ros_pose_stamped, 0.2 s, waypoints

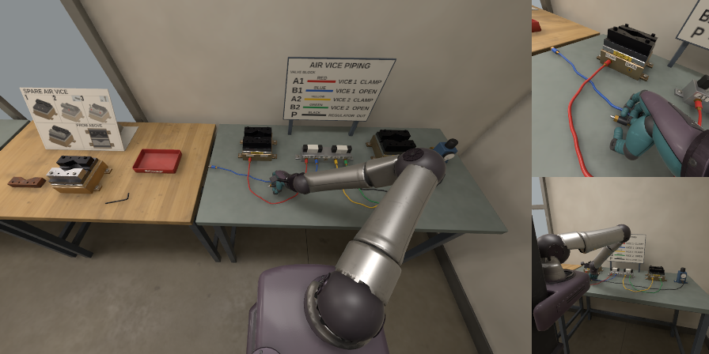R 551 142 2, -5 39 -92, 99 14 0, 12, tips 17 28 106, 17 66 108, 6 44 74, -10 41 66, -22 39 59. Base. Head 2 54. Camera 16 156 822, 59 2 -81, 3 -100 0
pose: {position: {x: 0.5509, y: 0.1423, z: 0.0021}, orientation: {x: -0.642, y: -0.740, z: -0.132, w: 0.150}}
gripper: {position: 0.0117}
thumb: {thumb_x: 0.0175, thumb_y: 0.0282, thumb_z: 0.1062}
index: {index_x: 0.0173, index_y: 0.0661, index_z: 0.1079}
middle: {middle_x: 0.0064, middle_y: 0.0438, middle_z: 0.0740}
ring: {ring_x: -0.0104, ring_y: 0.0407, ring_z: 0.0656}
little: {little_x: -0.0217, little_y: 0.0392, little_z: 0.0594}
base: {forward: 0.0000, left: 0.0000, turn_left: 0.000}
head: {pan: 0.035, tilt: 0.943}

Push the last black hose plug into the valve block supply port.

pose: {position: {x: 0.5514, y: 0.1425, z: -0.0041}, orientation: {x: -0.643, y: -0.740, z: -0.132, w: 0.151}}
gripper: {position: 0.0116}
thumb: {thumb_x: 0.0174, thumb_y: 0.0282, thumb_z: 0.1062}
index: {index_x: 0.0171, index_y: 0.0661, index_z: 0.1078}
middle: {middle_x: 0.0063, middle_y: 0.0437, middle_z: 0.0743}
ring: {ring_x: -0.0104, ring_y: 0.0407, ring_z: 0.0658}
little: {little_x: -0.0214, little_y: 0.0392, little_z: 0.0595}
base: {forward: 0.0002, left: 0.0000, turn_left: 0.000}
